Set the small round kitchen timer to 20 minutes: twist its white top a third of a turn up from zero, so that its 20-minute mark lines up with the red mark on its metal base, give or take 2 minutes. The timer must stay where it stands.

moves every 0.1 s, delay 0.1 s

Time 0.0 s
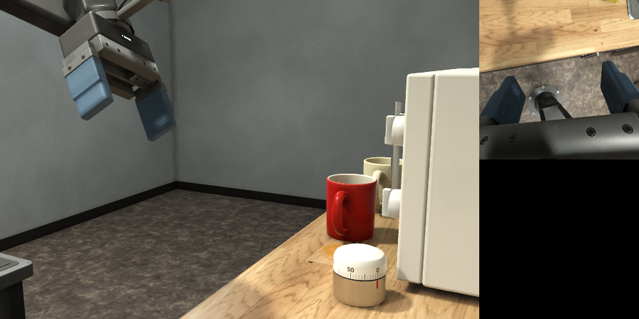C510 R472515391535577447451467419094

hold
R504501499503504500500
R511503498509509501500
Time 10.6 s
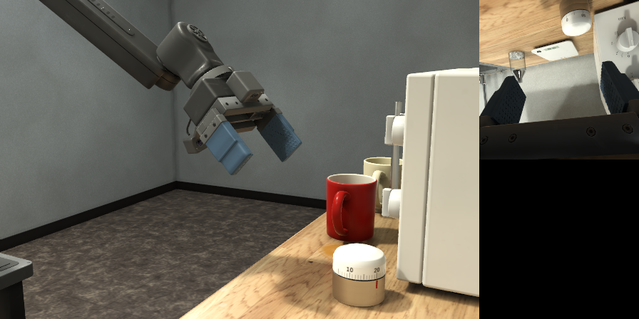C510 R510528409556570454564500577094

hold
hold
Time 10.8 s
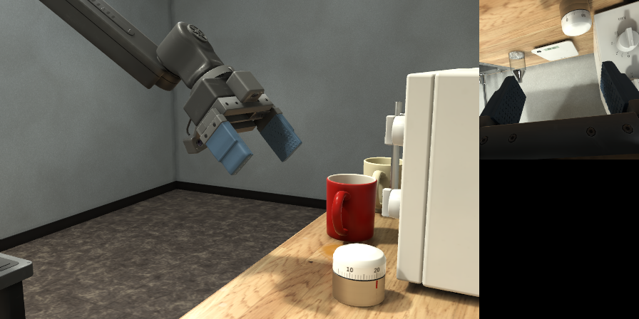C510 R510528409556570454564500577094

hold
hold
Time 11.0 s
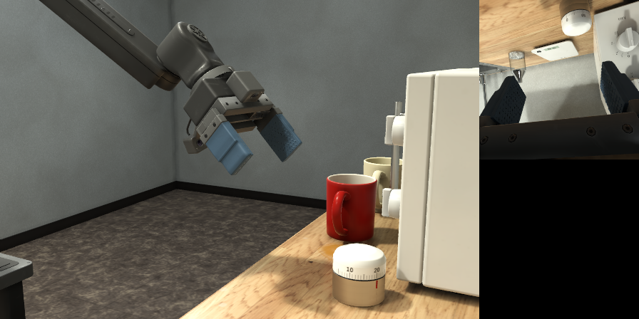C510 R510528409556570454564500577094

hold
hold
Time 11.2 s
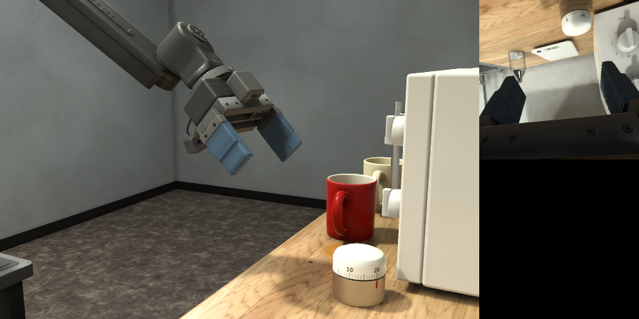C510 R510528409556570454564500577094

hold
hold
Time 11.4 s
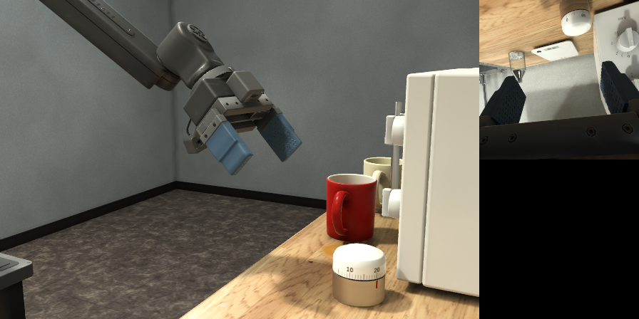C510 R510528409556570454564500577094

done
